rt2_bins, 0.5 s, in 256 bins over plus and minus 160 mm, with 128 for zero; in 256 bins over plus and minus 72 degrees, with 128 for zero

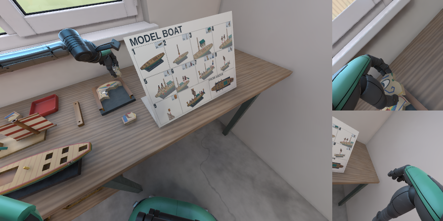R 418 -341 348, 33 -11 -94, 94 1 33, 96, tips 15 -12 123, 21 106 124, 4 106 125, -13 107 122, -28 104 102. L 665 368 89, 24 5 -97, -91 -32 -25, 51, tips 15 -12 124, 23 -76 126, 6 -79 126, -10 -42 56, -22 -42 51. Base. Camera 225 17 365, 61 16 -77, 18 -98 -6

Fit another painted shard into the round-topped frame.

0 128 128 128 128 128 128 0 128 128 128 128 128 128 128 128 128 128 128 128 128 128 128 68 123 114 121 150 155 158 128 128 128 128 128 128 128 128 128 128 128 128 128 128 128 128 128 128
